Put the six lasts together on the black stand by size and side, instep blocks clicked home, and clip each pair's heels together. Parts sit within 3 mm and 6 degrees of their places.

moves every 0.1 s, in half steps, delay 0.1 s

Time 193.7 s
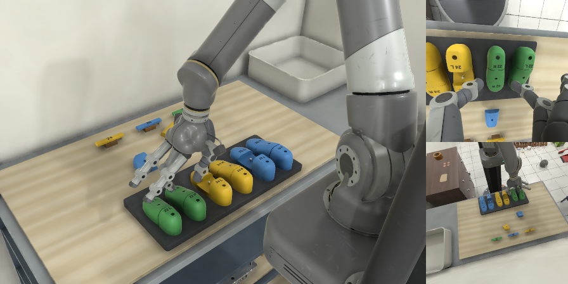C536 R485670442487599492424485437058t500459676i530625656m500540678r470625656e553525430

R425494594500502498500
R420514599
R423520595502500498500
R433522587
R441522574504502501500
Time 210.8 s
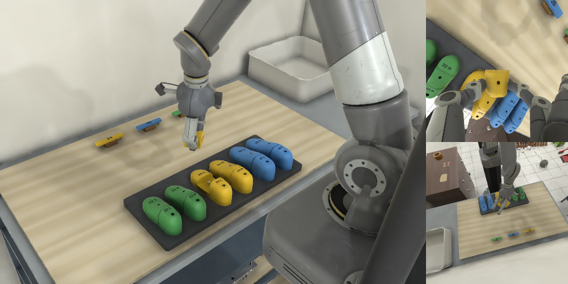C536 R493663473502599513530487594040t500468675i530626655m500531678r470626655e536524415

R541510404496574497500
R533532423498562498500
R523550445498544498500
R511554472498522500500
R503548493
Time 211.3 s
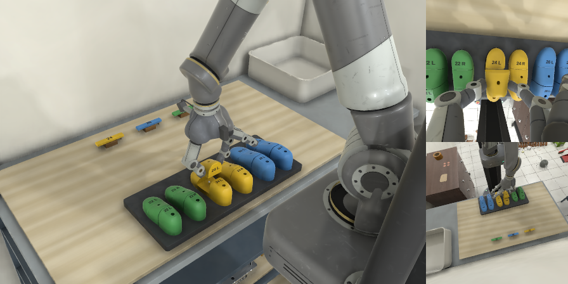C536 R502671453508599509576488564040t500468675i530626655m500531678r470626655e535521404

R500528500
hold
hold
hold
R500500500
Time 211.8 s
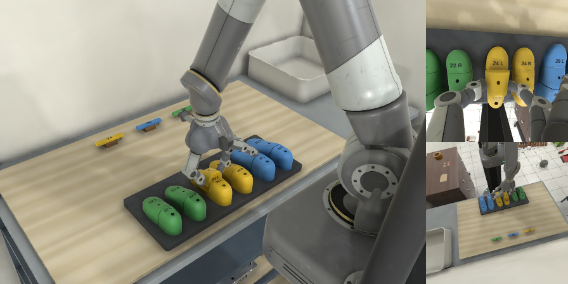C536 R502676453508599509576488564040t500468675i530626655m500531678r470626655e530524407

R503502496503500496500
R503504493505500495500
R501506494
R500508498
R502510502
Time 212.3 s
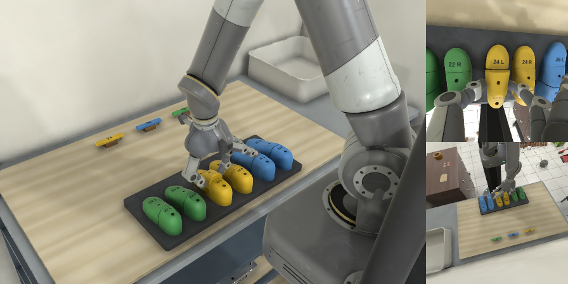C536 R503677452510599511576485563040t500468675i530626655m500531678r470626655e528524405

R500510500
R500510500
R500510500
R500510500
R500510500
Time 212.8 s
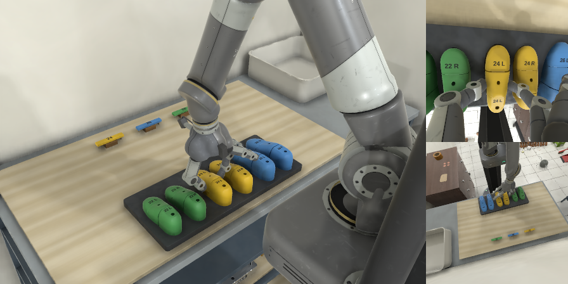C536 R503680452510599511576485563040t500468675i530626655m500531678r470626655e526526406

R500510500
R500514500
R500518500
R502520500500500500500
R502524500
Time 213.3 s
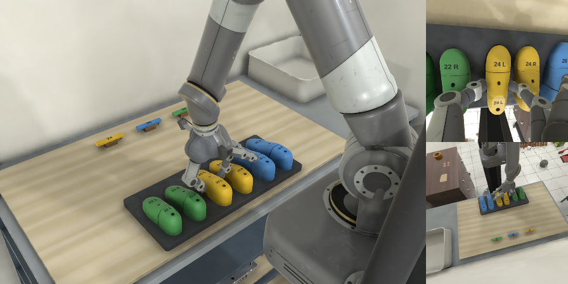C536 R502681452510599511576485563040t500469674i530626655m500532677r470626655e525526407

R502528500
R500500502500500500500
hold
R502504500
hold
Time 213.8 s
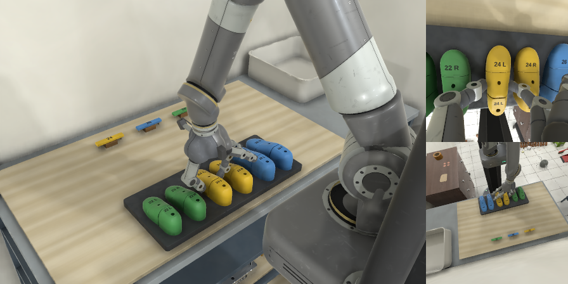C536 R502681452510599512576485563040t500469674i530626655m500532678r470626655e525526406

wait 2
Rt500529489m500451478
R504504499498500500500t500512497m500478494
Rt500499500m500500501
Rt500498500m500502500
Rt500498500m500503500
hold
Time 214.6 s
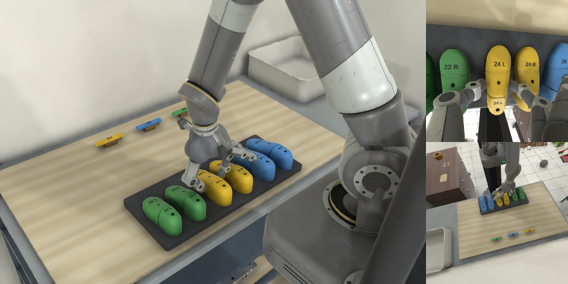C536 R502681452510599511576485564044t500466675i530626655m500534678r470626655e525526407

R502500500
hold
hold
R500474500t500498499m500502500
R500446502t500487500i500499501m500510500r500499501
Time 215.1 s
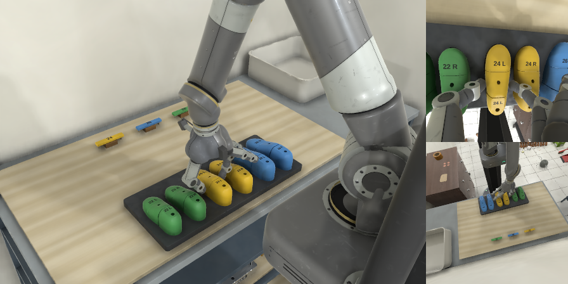C536 R503681452510599511576485564047t500465675i530626655m500536678r470626655e525526407

R497422506t500477500m500519500
R488416518t500474501m500524500
R466434553498500502500i500499501
R445460585495500503500
R434484603495500503500
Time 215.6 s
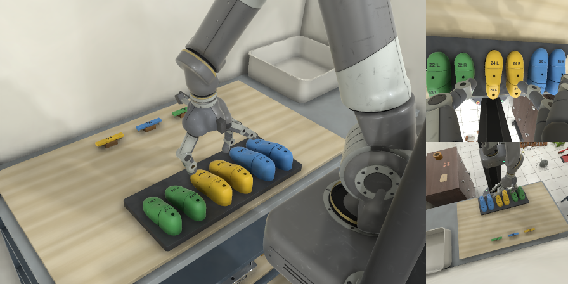C536 R499663457509599511576486564093t500441675i530625656m500558678r470625656e536520402

R431496605495500503500m500501500
R434502603497500506500
R434506603497500506500
R434510603497500506500
R432514603497500506500
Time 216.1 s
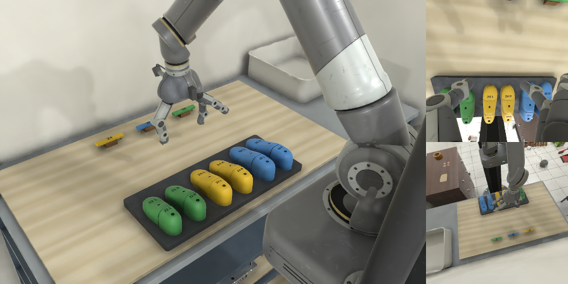C536 R481661485506600506576492564101t500437675i530625657m500561678r470625656e523531419

R434518601497498506500
R434520601499498506500
R439522596499500506500
R442526591499500506500
R448530580499500506500
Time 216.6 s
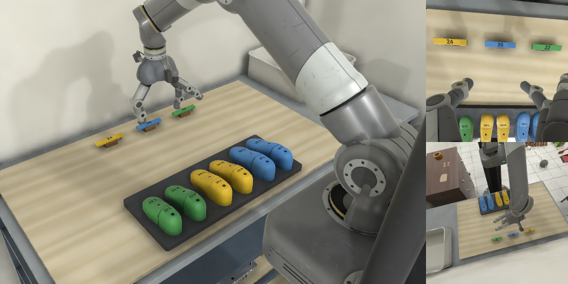C536 R462666512502600502576497565101t500437675i530625657m500561678r470625656e512553438

R454536569499500506500
R469542545
R488546518
R498532502
R500512500
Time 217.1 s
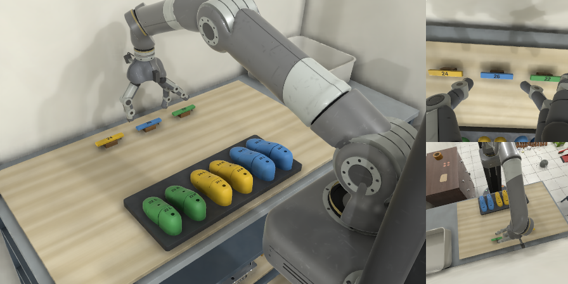C536 R452676527500600500576500565101t500437675i530625657m500561678r470625656e508576451

hold
R500500500
hold
R498514500
R498534500
